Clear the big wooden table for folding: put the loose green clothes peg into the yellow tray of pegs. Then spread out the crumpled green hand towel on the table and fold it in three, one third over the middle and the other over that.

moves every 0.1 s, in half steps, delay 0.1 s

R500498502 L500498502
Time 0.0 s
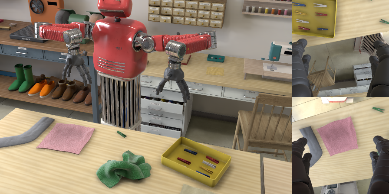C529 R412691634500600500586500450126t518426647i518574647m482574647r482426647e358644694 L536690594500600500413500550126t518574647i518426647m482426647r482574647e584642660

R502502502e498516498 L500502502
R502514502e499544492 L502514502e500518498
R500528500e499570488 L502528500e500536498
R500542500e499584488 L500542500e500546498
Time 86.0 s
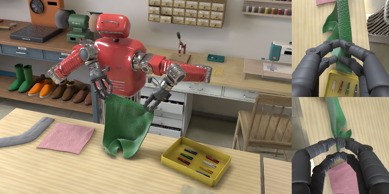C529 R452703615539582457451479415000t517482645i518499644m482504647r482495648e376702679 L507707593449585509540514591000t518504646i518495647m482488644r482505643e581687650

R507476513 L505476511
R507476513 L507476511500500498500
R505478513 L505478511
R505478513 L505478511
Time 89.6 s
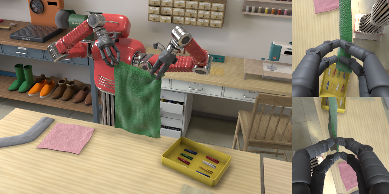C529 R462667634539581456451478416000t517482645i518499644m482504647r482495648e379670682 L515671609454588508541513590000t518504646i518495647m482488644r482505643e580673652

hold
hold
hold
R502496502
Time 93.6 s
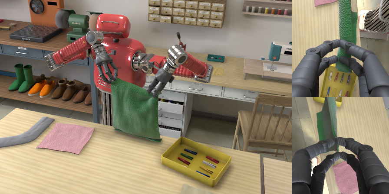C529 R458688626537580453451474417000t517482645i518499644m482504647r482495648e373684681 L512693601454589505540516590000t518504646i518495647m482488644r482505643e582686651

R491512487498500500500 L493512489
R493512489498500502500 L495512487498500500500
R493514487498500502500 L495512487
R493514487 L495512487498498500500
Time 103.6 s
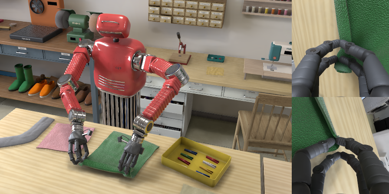C529 R422762553512555418451431446000t517483645i518499644m482504647r482495648e388721679 L479761537464586463534549580000t518504646i518495647m482488644r482505643e543677622

R492508485 L494508485496498498500e473494491
R492506485496500502500 L491506487494500497500
R492506485496502502500 L495508487
R495502491498502502500 L497502492
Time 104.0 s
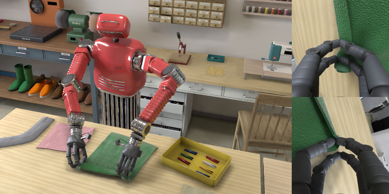C529 R420764549511553416451429449000t517483645i518499644m482504647r482495648e396720678 L477763533466585460535551579000t518504646i518495647m482488644r482505643e537678619

hold
L502498502498498500500
hold
hold
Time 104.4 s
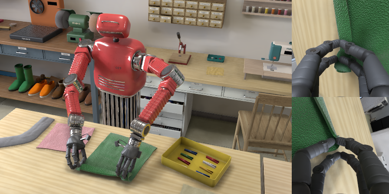C529 R420764549510553416451429449000t517483645i518499644m482504647r482495648e397720678 L477763533466585459534551579000t519504646i518495647m482488644r482505643e537678619

Rt502525488m500460469r500541469 L497494490496500502500
R498496500t501517493i500480485m500472481r500528481 L491488477492500503500
R496496500t501502499i500506498m500500495r500500495 L489486471490500503500
R496494500t501491502i500526502m500521499r500479499 L487484470488500503500
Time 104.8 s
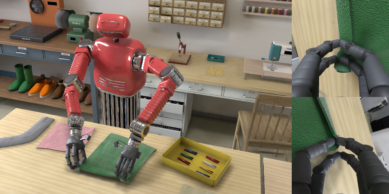C529 R420764548510553416451429449001t517482645i518500644m482505647r482495647e397720678 L476762529465583456533554577000t519504646i518495647m482488644r482505643e536678619

Rt501488502i500529502m500523500r500477500 L489482473487500505500
R498494502 L491486477492500503500r500471481
Rt500496501i500510501r500483502 L496492485496500502500
Rt501500500r500483502
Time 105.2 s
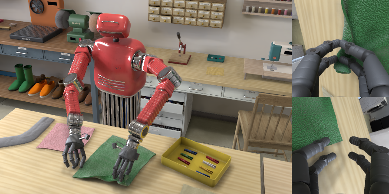C529 R419763548510553416452428450040t518472647i518527646m482526646r482482645e397719677 L474759523464579451532560573000t519504646i518495647m482488644r482505643e533680618

Rt500501500m500501500r500482502
Rr500481502
Ri500499500r500480502
Rr500480502
Rr500479501 Lt500475484i500538473m500530483r500474484
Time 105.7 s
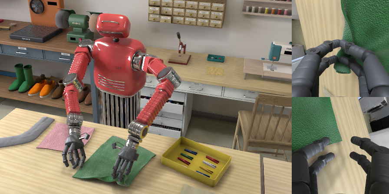C529 R419762548510553416452428449040t518472647i518528647m482528646r482478646e397719677 L473759523463579451532560573000t519504646i518495647m482488644r482505643e533680618

Rr500478501 Lt500492493i500518487m500515492r500490494
Rr500478501 Lt500514499i500490497m500494500r500513502
Rr500477501 Lt500518500i500477500m500484502r500523504
Lt500521502m500482503r500525505
Rr500477501 Lm500488502r500515502
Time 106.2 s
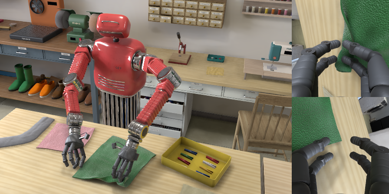C529 R419762548510553416452428449040t518472647i518528647m482528646r482476646e397719677 L473759523463579451532560573012t518515645i518487645m482483645r482515644e533680618

Rr500476501 Li500494500m500496500r500505500
Lr500499500
Rr500476501 Lr500499500
Rr500475501
R499508506 L500494498498500502500
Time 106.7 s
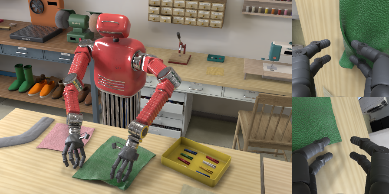C529 R419762548510553416452429449040t518472647i518528647m482528646r482474646e397719677 L473759523463579451532560573040t518528647i518472647m482472646r482528647e533680618

R493498511r500475501 L499486490496498504500
R484484516 L498476482494498503500
R475466521e430498510 L499462474491500505500
R477448528r500488500e424488511 L503452476491500505500
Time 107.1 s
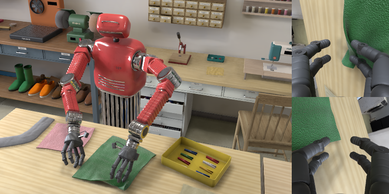C529 R417760550510553416451429449040t518472647i518528647m482528646r482463647e391720678 L473757521463577448530563571040t518528647i518472647m482472646r482528647e533680618

R490436533r500507500 L512444487
R502434534r500518500 L516438500
R506438533r500518499 L519444506
R507446527r500512499 L517452506
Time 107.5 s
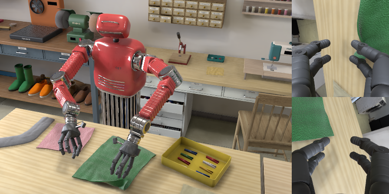C529 R414748556510553416451429449040t518472647i518528647m482528646r482460648e377717681 L475746517461574445529566569040t518528647i518472647m482472646r482528647e535677619

R506458521 L512464503
R504470515 L508476503
L504488502
hold
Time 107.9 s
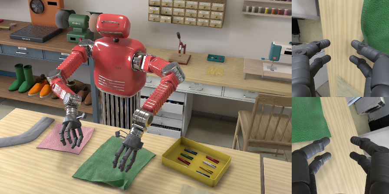C529 R415740560510553416451429449040t518472647i518528647m482528646r482471647e371715683 L477738518461574445529566569040t518528647i518472647m482472646r482528647e538674621

hold
hold
hold
R507498507502496504500t500499500i500501500m500501500r500499500 L503496508502498502500t500501500i500498500m500499500r500501500
R513498514501492510500t500498500i500502500 L506498515504494504500t500502500m500498500r500502500
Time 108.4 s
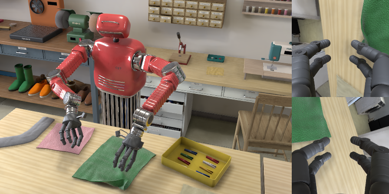C529 R415739560510553416451429449040t518472647i518528647m482528646r482471647e371715683 L478738518461574445529566569040t518528647i518472647m482472646r482528647e538674621

R518496520500488516500 L510498521505490507500i500498500
R523498525501484522500i500501500m500501500e490482501 L511498529507488509500
R529498528503480525500 L512500536509484511500
R531498530503478527500 L516502540509482511500
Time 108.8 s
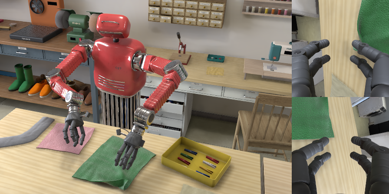C529 R419740564511555417464425445043t518470647i518529647m482529646r482471647e370713683 L479738522461574446521565573044t518530647i518470647m482470646r482530647e542672623

R531500532503478527500 L515500544509482513500e522472519
R531500532503478529500 L517500546511480513500
R531500532505478529500 L517500544511480513500
R533500532505478529500 L515502544513480514500
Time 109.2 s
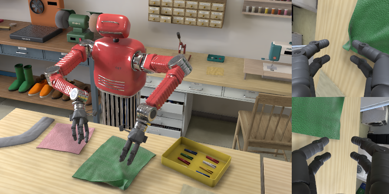C529 R426741571513560421493421439043t518470647i518529647m482529646r482471647e369707682 L483739532462575445502560580044t518530647i518470647m482470646r482530647e548664628

R533498532503478527500 L515502544513480514500
R533498532503478527500 L517500544511482511500
R531498532503478527500 L517500544511482513500
R533500532503478529500e509472495 L515502544511480513500
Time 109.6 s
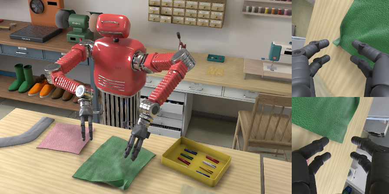C529 R432741577513564425516424438043t518470647i518529647m482529646r482471647e369704682 L486740540462576446487553584044t518530647i518470647m482470646r482530647e551660632

R533500530503478529500e513468493 L515502544511480511500
R533498530503478527500 L515500542511480511500
R533500532505478527500 L517502544511480513500
R533500532505478529500 L515502544511480513500
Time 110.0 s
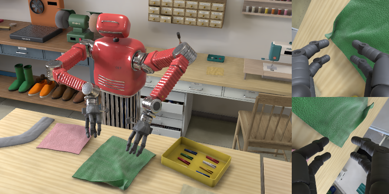C529 R439742583511568428542431441043t518470647i518529647m482529646r482471647e372698680 L489741549463576447470544584044t518530647i518470647m482470646r482530647e553653637

R531500532503478529500 L515502542511482513500e488464521
R531502532503478527500 L515504542513482514500
R529504529503478527500 L516506540511480513500
R533506530503478529500 L516508540511480513500
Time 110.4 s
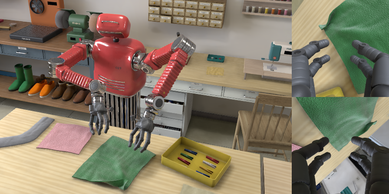C529 R446743590508573432566445449043t518470647i518529647m482529646r482471647e376693678 L493743559463577448452532582044t518530647i518470647m482470646r482530647e548642642

R527508529503478529500 L514512540511480511500
R527510527503478527500e527480493 L516514538511480511500
R527512527503478527500e529478493 L518518536513480514500e483484506
R525516529503478527500 L516518534511482513500e507500505
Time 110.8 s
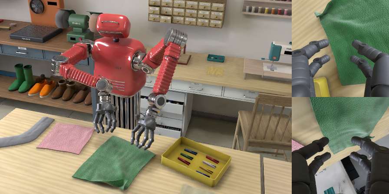C529 R452745596504575434582460459043t518470647i518529647m482529646r482471647e381689677 L496746566464578448439522576044t518530647i518470647m482470646r482530647e539635644

R527516527503478529500 L518520532511482513500e506502501
R525520527503478529500 L515520530509482511500e502500500
R521520525503480527500 L511518525509484509500
R523522525503480525500 L512518521507486507500
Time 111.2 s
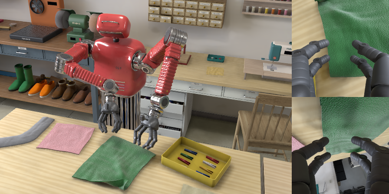C529 R457749601499577436594479473043t518470647i518529647m482529646r482471647e387686676 L499750573463578449427510568044t518530647i518470647m482470646r482530647e540635644

R518518518504484521500 L510514517505488507500
R512516516502488516500 L508514517505490507500e516510498
R511512513500490514500 L506512515505492507500e522512499
R511508511501492510500 L507508511504494504500e510508499
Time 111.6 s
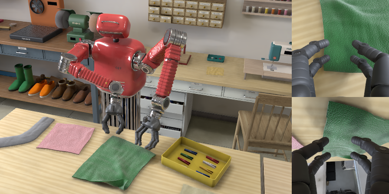C529 R460754605494578438599495485043t518470647i518529647m482529646r482471647e393685675 L502754577464579450421503561044t518530647i518470647m482470646r482530647e541636644

R505502507501496506500 L503502506502498502500e502502498
Le502500500
hold
hold
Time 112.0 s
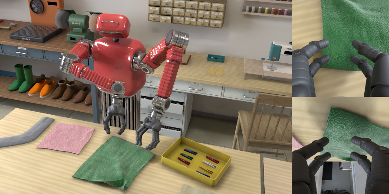C529 R462755606492578438599500488043t518470647i518529647m482529646r482471647e395685675 L502755578463579450420500559044t518530647i518470647m482470646r482530647e543637644

hold
hold
R500498500
hold
R500498500
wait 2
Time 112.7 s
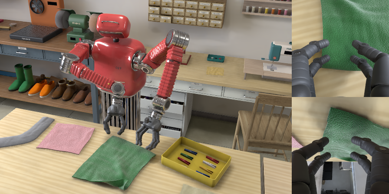C529 R462756606492578438599500488043t518470647i518529647m482529646r482471647e395685675 L502755578463579450420500559044t518530647i518470647m482470646r482530647e543637644

hold
R500498498500496500500 L498498500500506500500
R501498492500492500500 L494500497500514500500
R501498488500488500500 L495500493500522500500
R504500486500486500500 L493500491500528500500
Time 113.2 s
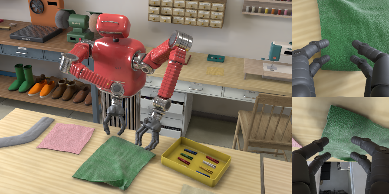C529 R462756605496578438600500493043t518470647i518529647m482529646r482471647e393686675 L501756577459579454426500567044t518530647i518470647m482470646r482530647e553643645

R504500486498484500500 L491500491500530498500
R502500484498484500500 L491500491500532498500
R500500484500484500500 L489500491500532498500
R500500484500484500500 L489502491502530500500
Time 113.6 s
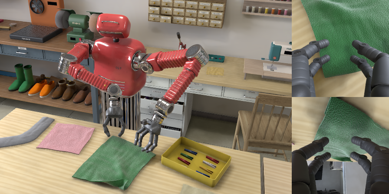C529 R462756601502578437600500504043t518470647i518529647m482529646r482471647e392687675 L499756576451579463441501580044t518530647i518470647m482470646r482530647e571661648

R500498484500482498500 L489502491502530500500
R502500484500482498500 L489502491500532498500e511570489
R502500482500484500500 L491500491500532498500e496544481
R500500482500484500500 L491500491500532498500
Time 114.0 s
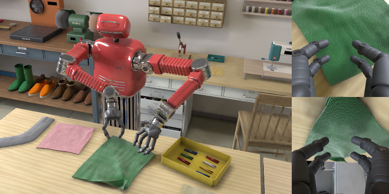C529 R463757598511578438599500516043t518470647i518529647m482529646r482471647e389688675 L497757574445580476461501592044t518530647i518470647m482470646r482530647e578680648

R502500484500484500500 L491500491500532500500
R502500486500484500500 L489500491500532500500
R502500486500484500500 L487500490500532500500
R500502486500484500500 L489502493500530498500
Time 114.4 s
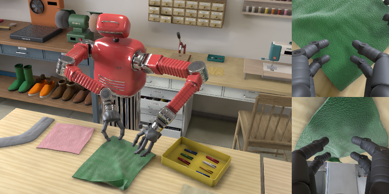C529 R463757594518578440596500528043t518470647i518529647m482529646r482471647e388690676 L494758572441580490484500599044t518530647i518470647m482470646r482530647e574681642

R501504488498486500500 L491502495500526500500
R501504492498490500500 L494502495500522500500
R502508496500494500500 L496508496500512500500
R500512496500496500500e504506498 L496514498500506500500
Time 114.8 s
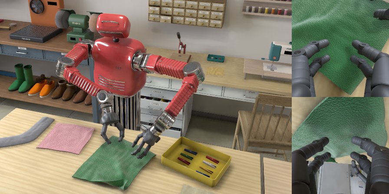C529 R463759592523578441593500537043t518470647i518529647m482529646r482471647e387692676 L492759571441581501502500600044t518530647i518470647m482470646r482530647e567680636

R502516496e506508499 L498518500
R502518498e504508500 L500518500
R502518502 L502518500
R500518502 L502518502
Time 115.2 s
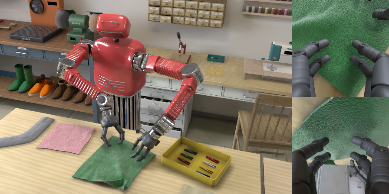C529 R463763591524578442592500538043t518470647i518529647m482529646r482471647e388693675 L492763570441581502504500600044t518530647i518470647m482470646r482530647e565681634

R500512502 L502512502
hold
hold
Lm500500501
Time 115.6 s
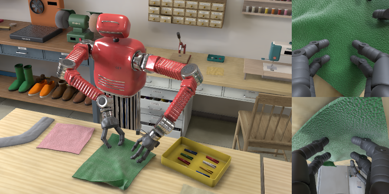C529 R463765591524577441593500538043t518470647i518529647m482529646r482471647e389695675 L492765570441581502504500600044t518530647i518470647m482470646r482530646e564682633

R500500500 Lr500501501
hold
R499500506 L501502508500498500500
R500502516500498500500t501501499 L503502525500496500500
R503500530500494500500 L507504541500494500500
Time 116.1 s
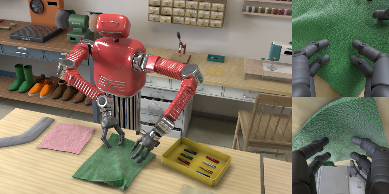C529 R463765591524577441592500538043t518470647i518529647m482529646r482471647e388695675 L492765571441581502502500600044t518530647i518470647m482469647r482529647e565682633

R503500543502492500500 L510502555500492500500r500504501
R502500549502492500500 L511502562500492500500
R502500551500490500500 L511502564502490500500r500505501
R502500549500490500500t500500501i500502500 L509502563502492500500r500506501
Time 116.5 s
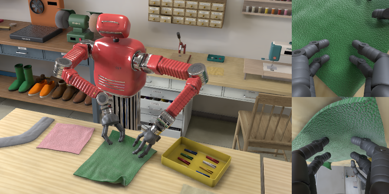C529 R464765600528577443590500543042t519471646i518529646m482529646r482471647e384694676 L494765581441581498497501600044t518530647i518470647m482468647r482528646e574685641

R503500547502492500500 L503502559502494500500m500502499
R503500545502492500500 L502502555502492500500r500506500e539628567
R505500545500492500500 L506502557500492500500e524626569
R502500549500490500500 L509502559500490500500e518602571
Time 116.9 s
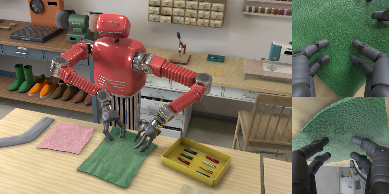C529 R465765609531577445587500549043t518470647i518529646m482529646r482471647e378692678 L495765593441581494491500600044t518530647i518470647m482470646r482530646e584705654

R504500551502490500500 L509502561500490500500r500505501e513574566
R502502549502490500500 L509502561502490498500e509558561
R502502549502490500500i500501501 L509500561502492498500e507548559
R502500551500492500500 L509500561500492500500e507540563
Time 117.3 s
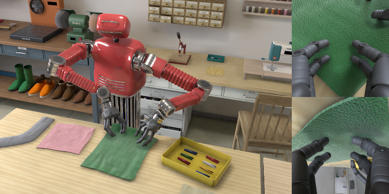C529 R466765620535578448583500556043t518470647i518529646m482529646r482471647e373691680 L498765606442581490483500599044t518530647i518470647m482470646r482531646e588725672

R502500551500492500500 L509500559500490500500r500504501
R504502549502490500500t500501499 L509500559500490500500
R503502543502492500500 L506500551500492500500m500500501
R502500534502494500500i500502500 L505500543500494500500r500503501
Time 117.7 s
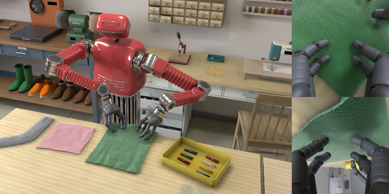C529 R466765630538578450579500561043t518471646i518529647m482529646r482471647e370691681 L500765618443581485476501597044t518530647i518470647m482470646r482532647e589731685

R502500520 L503500525r500502501
L501500510
Lr500501501
hold
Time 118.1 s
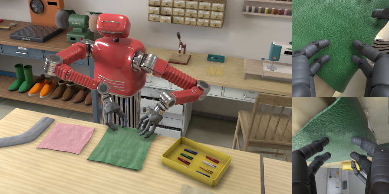C529 R467765632539578451579499562043t518471646i518530647m482529646r482471647e369691681 L500765621443581485475501597044t518530647i518470647m482469647r482532647e589733688

hold
Rt500500501 Lr500501500
Lm500501499
hold
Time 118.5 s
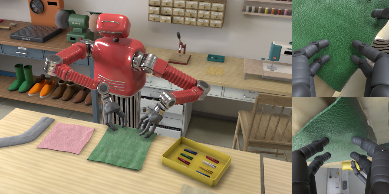C529 R466765632539578451579499562043t518471647i518530647m482529646r482471647e369691681 L500765621443581485475501597044t518530647i518470647m482469647r482531647e589733688

L500500502r500501500
Rt501500500
hold
Lr500501500
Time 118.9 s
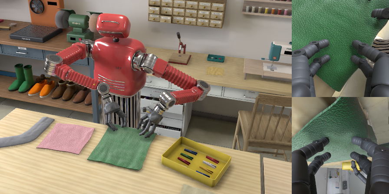C529 R466765632539578451579500562043t518471647i518530647m482529646r482471647e369691681 L500765621443581485475501597044t518530647i518470647m482470646r482531647e589733688

Lr500501500
R500500502500500500500 Lr500500499
Lr500499500
hold
